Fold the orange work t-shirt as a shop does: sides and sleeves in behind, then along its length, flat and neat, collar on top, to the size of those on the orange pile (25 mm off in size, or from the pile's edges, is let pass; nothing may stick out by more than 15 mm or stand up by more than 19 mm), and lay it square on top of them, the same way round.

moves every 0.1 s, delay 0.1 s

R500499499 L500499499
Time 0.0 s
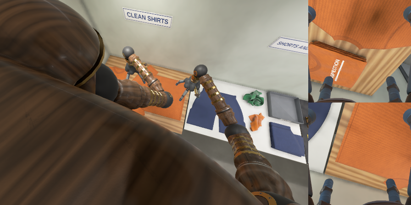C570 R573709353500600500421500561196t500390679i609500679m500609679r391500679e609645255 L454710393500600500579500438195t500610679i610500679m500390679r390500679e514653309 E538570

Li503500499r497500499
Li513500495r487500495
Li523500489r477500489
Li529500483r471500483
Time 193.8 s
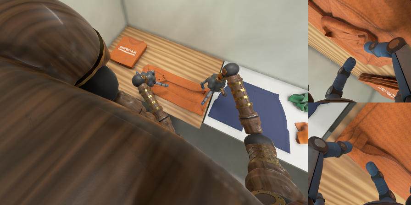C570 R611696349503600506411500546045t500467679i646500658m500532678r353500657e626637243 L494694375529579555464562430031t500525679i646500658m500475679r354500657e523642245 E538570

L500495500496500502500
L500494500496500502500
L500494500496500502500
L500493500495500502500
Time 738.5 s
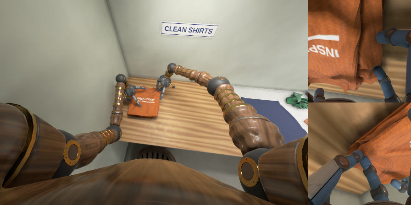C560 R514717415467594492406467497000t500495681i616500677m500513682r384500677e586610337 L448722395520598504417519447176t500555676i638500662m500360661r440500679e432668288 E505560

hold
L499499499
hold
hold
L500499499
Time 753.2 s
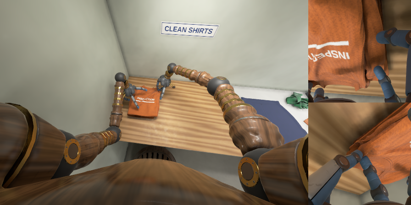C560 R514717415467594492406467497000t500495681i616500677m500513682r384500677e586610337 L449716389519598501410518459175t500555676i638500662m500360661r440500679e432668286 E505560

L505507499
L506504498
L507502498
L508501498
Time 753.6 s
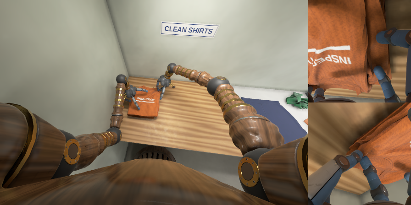C560 R514717415467594492406467497000t500495681i616500677m500513682r384500677e586610337 L451719389520598501410518460175t500555676i638500662m500360661r440500679e433669285 E505560

L508500498
L508500498
L506501498
L504502498
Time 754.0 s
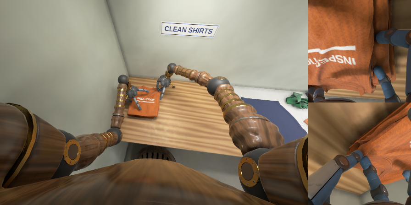C560 R514717415467594492406467497000t500495681i616500677m500513682r384500677e586610337 L454720388519598501410518459175t500555676i638500662m500360661r440500679e433669284 E505560

L502502499
L501502499
L501502499
hold
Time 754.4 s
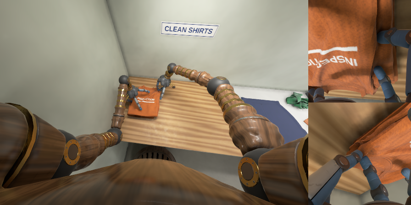C560 R514717415467594492406467497000t500495681i616500677m500513682r384500677e586610337 L455721388519598501410518460175t500555676i638500662m500360661r440500679e434669284 E505560

hold
L500502499
hold
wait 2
L501497499
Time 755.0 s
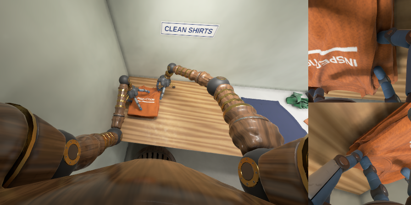C560 R514717415467594492406467497000t500495681i616500677m500513682r384500677e585610337 L455721388519598501410518459175t500554676i638500662m500360661r441500679e434669284 E505560

L501493499
L500489500
L498485502
L497485503
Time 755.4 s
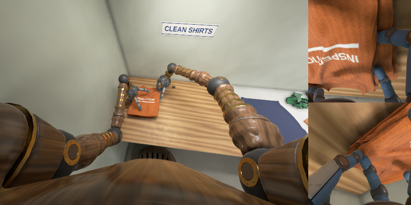C560 R514717415467594492406467497000t500495681i616500677m500513682r384500677e586610337 L455717388519598501410518460175t500555676i638500662m500360661r440500679e434669285 E505560

L497487505
L497489507
L497491507
L497495506
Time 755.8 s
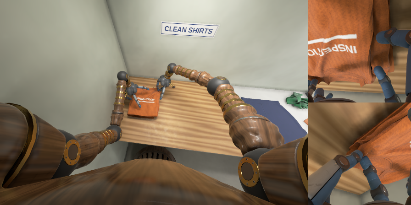C560 R514717415467594492406467497000t500495681i616500677m500513682r384500677e586610337 L453712391519598501410518460175t500555676i638500662m500360661r440500679e433668288 E505560

L498497505
L499498502
hold
hold
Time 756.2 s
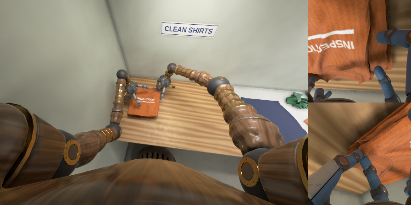C560 R514717415467594492406467497000t500495681i616500677m500513682r384500677e586610337 L453711393519598501410518460175t500555676i638500662m500360661r440500679e432667291 E505560

L502501504
L503503510500499500500
L504503513500498500500
L504503513500498500500
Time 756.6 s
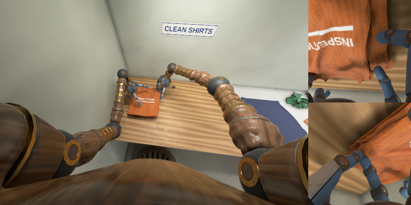C560 R514717415467594492406467497000t500495681i616500677m500513682r384500677e586610337 L453713396519598501411518459175t500555676i638500662m500360661r440500679e432666293 E505560

L504504511
L504503510500499500500
L505505506
L506507501
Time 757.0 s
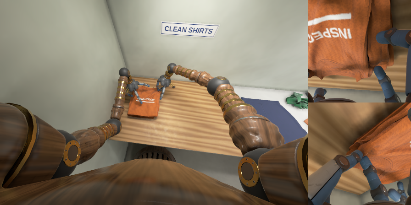C560 R514717415467594492406467497000t500495681i616500677m500513682r384500677e586610337 L455715402519598501412518457175t500555676i638500662m500360661r440500679e432664298 E505560

L506507498
L506506497
L505505498
L505505499
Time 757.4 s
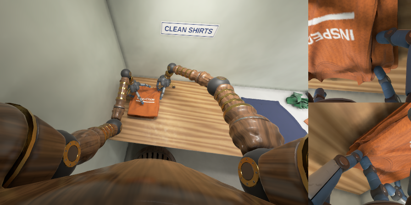C560 R514717415467594492406467497000t500495681i616500677m500513682r384500677e586610337 L458718401520598501412518457175t500555676i638500662m500360661r440500679e433664298 E505560

L503504499
L502504498
L501504498
L501503499
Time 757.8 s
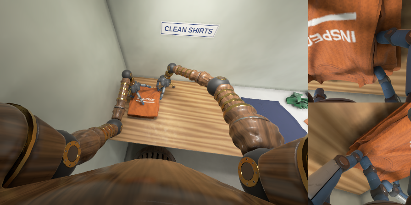C560 R514717415467594492406467497000t500495681i616500677m500513682r384500677e586610337 L459720401519598501412518457175t500555676i638500662m500360661r440500679e433664297 E505560

L500502499
hold
hold
L500497499
L500492499
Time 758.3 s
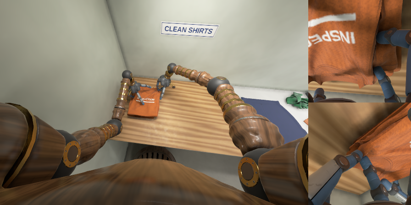C560 R514717415467594492406467497000t500495681i616500677m500513682r384500677e586610337 L459720402519598501412518457175t500554676i638500662m500360661r440500679e433664297 E505560

L498488500
L497485500
L495485500
L493486501
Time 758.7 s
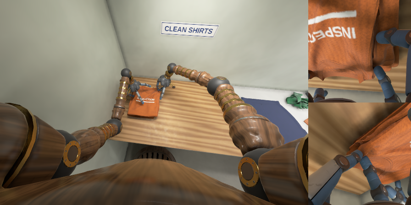C560 R514717415467594492406467497000t500495681i616500677m500513682r384500677e586610337 L458715402519598501412518457175t500555676i638500662m500360661r440500679e433664298 E505560

L491488502
L491491503
L492494503
L493496502
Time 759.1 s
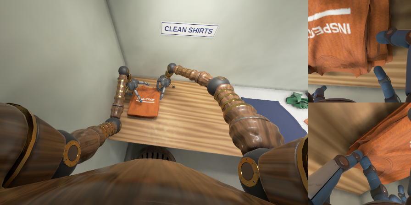C560 R514717415467594492406467497000t500495681i616500677m500513682r384500677e586610337 L454711403520598501412518457175t500555676i638500662m500360661r440500679e432663299 E505560

L496498500
hold
hold
L500498501500501500500
L500497503500503500500
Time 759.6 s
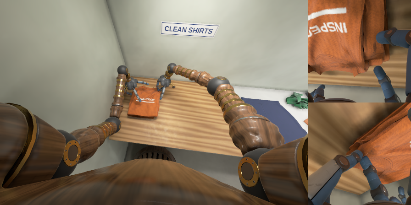C560 R514717415467594492406467497000t500495681i616500677m500513682r384500677e586610337 L453711404520598501412518457175t500555676i638500662m500360661r440500679e431662300 E505560

L500497505499505501500
L500497507499507501500
L500496509499508501500
L499496509499508501500
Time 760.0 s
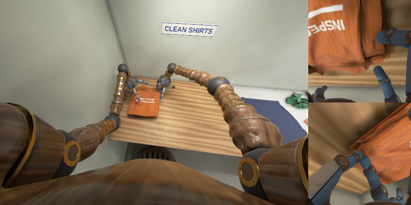C560 R514717415467594492406467497000t500495681i616500677m500513682r384500677e586610337 L453710406519598498409517463175t500555676i638500662m500360661r440500679e430660304 E505560

L499496510499509501500
L500496510500509501500
L500497505500505500500
L500498501500502500500
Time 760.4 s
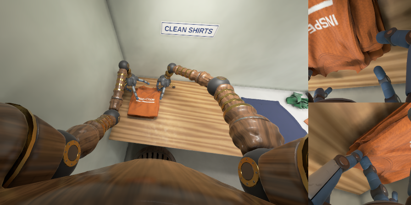C560 R514717415467594492406467497000t500495681i616500677m500513682r384500677e586610337 L452709411517598494404515476175t500555676i638500662m500360661r440500679e429656311 E505560

hold
hold
L500498503500504500500t500528503i508500496m500523514r472500503
L500496509499508501500t500527503m500539519r414500478
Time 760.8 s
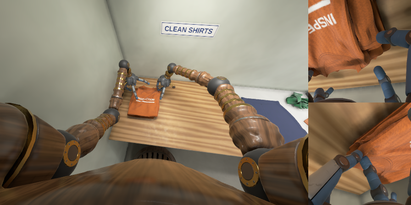C560 R514717415467594492406467497000t500495681i616500677m500513682r384500677e586610337 L452708411517598494404515477175t500555676i638500662m500360661r440500679e429655312 E505560

L500496511499509501500t500516501m500538515
L500496510499509501500t500504500m500525506
L499496508499508501500t500503500m500515501
L499496507500506501500t500505500m500512500r496500497
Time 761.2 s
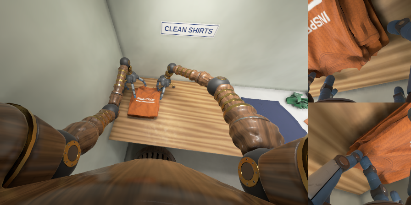C560 R514718415467594492406467497000t500495681i616500677m500513682r384500677e586610336 L452707416515598490401514490159t500579679i646500657m500401679r358500660e428650319 E505560

L500497505500505501500t500517500m500512500
L501497504500504500500m500512500
L501498502500503500500m500512500
Lm500512500
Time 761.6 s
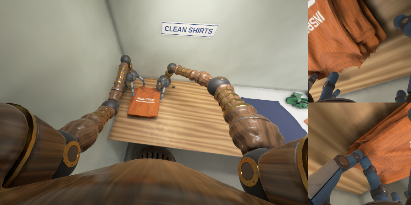C560 R514717414467594492406467497000t500495681i616500677m500513682r384500677e586610336 L451706419513598488401513498159t500595679i646500657m500416679r354500657e428646323 E505560

Lm500512500
L500498498m500512500
Lm500512500
Lm500512500
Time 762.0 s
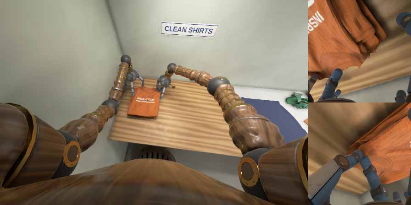C560 R514717414467594492406467497000t500495681i616500677m500513682r384500677e586610336 L451706419512598488401512499147t500597679i646500657m500431679r354500657e428646323 E505560

Lm500512500
Lm500512500
Lm500512500
Lt500499500m500512500
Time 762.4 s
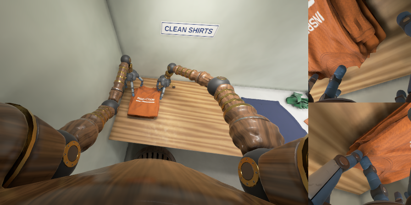C560 R514717415467594492406467497000t500495681i616500677m500513682r384500677e586610336 L451706419512598488401512499133t500598679i646500657m500445679r354500657e428646323 E505560

Lm500512500
Lm500512500
Lm500512500
Lt500489500m500502499
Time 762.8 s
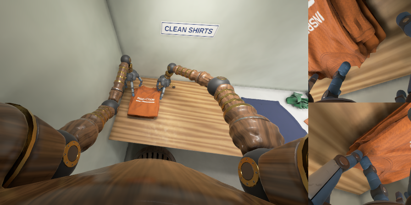C560 R514717414467594492406467497000t500495681i616500677m500513682r384500677e586610336 L451706419512598488401512499117t500597679i646500657m500460679r354500657e428646323 E505560

Lt500477500i498500502m500510495r504500503
Lt500488500i500501500m500504500r500500501
Lt500492500m500501502
Lt500492499i501500499m500500502r498500499
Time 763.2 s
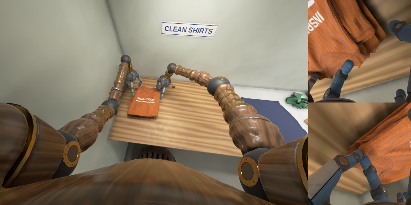C560 R514717414467594492406467497000t500495681i616500677m500513682r384500677e586610336 L451706419512598488401512499090t500579679i645500658m500469676r356500659e428646323 E505560

Lt500488500m500502501
Lt500488500m500502500
Lt500488500
Lt500488500
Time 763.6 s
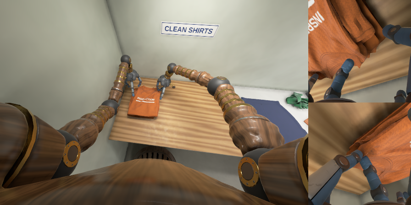C560 R514717414467594492406467497000t500495681i616500677m500513682r384500677e586610336 L451706419512598488401512499078t500568679i645500659m500470679r354500657e428646323 E505560

Lt500488500
Lt500488500
Lt500487500
Lt500487500
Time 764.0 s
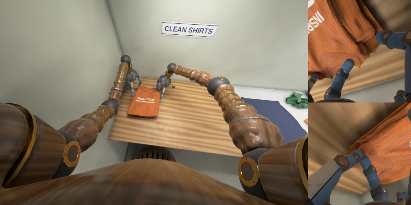C560 R514717414467594492406467497000t500495681i616500677m500513682r384500677e586610336 L451706419512598488401512499062t500552679i645500659m500470679r354500658e428646323 E505560

Lt500487500
Lt500487500
Lt500494497i500500499m500510496r501500501
Lt500498500i501500499m500502500r500500499
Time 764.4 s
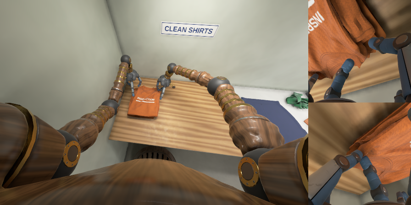C560 R514717414467594492406467497000t500495681i616500677m500513682r384500677e586610336 L451706419512598488401512499045t500535679i645500659m500470679r354500658e428646323 E505560

L501500500500501499500t500495501i502500498m500503501
L501500500500502499500t500491501m500501502r499500499
L501500500500503499500t500495500m500504501r497500497
L501501500499503499500t500495500m500503500
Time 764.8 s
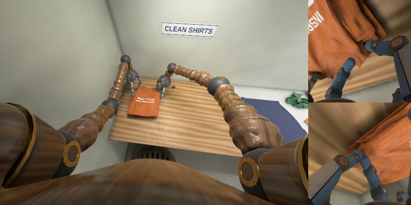C560 R514717415467594492406467497000t500495681i616500677m500513682r384500677e586610336 L452707419513598488401513501034t500528679i643500661m500474679r358500661e428646324 E505560

L501501501499504499500t500492496i502500498m500512494r498500498
L501501502500505498500t500498500i503500497m500501500r496500497
L501502501500505498500t500500501i505500496m500498501r495500496
L501501501499505498500
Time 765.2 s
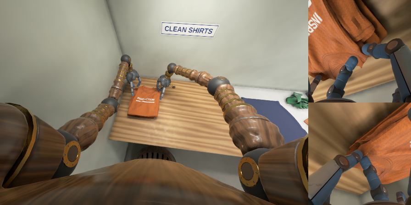C560 R514717414467594492406467497000t500495681i616500677m500513682r384500677e586610336 L452708420514598486401516507018t500520677i642500661m500482677r358500661e428644326 E505560

L501501501499505498500i503500497r499500499
L501501502499506498500r499500499
L501502501499506498500
L501502502500506497500
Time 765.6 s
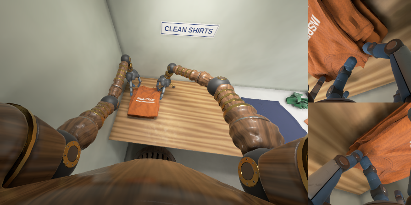C560 R514717414467594492406467497000t500495681i616500677m500513682r384500677e586610336 L452709421516597482403519515025t500522679i646500658m500478679r356500659e428641329 E505560

L501502502500506497500
L501502502499506498500
L502501501499506498500
L502501501500506498500
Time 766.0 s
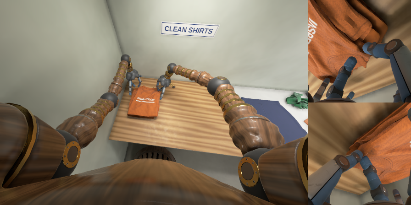C560 R514717414467594492406467497000t500495681i616500677m500513682r384500677e586610336 L453710422518596479406523524025t500522679i646500658m500478679r356500659e428638332 E505560

L501502501500505498500
L501501502500505498500
L502500501499505498500
L502501500499504498500
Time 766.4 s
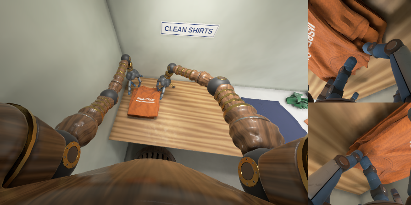C560 R514717414467594492406467497000t500495681i616500677m500513682r384500677e586610336 L453711424520595477409526532025t500522679i646500658m500478679r356500659e429634335 E505560

L501501500500503499500
L500500500500503499500
L500500500500503499500
hold
